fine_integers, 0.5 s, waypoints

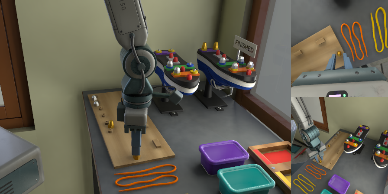R 381 -202 804, 1 0 -100, -87 -50 0, 23. Base. Camera -107 -527 1229, 76 47 -44, 54 -84 3
38104,-20201,80395,27210,-15687,110,2343,0,0,0

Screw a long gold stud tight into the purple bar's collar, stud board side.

38143,-20161,78301,27138,-15815,122,2343,10,-1,-8
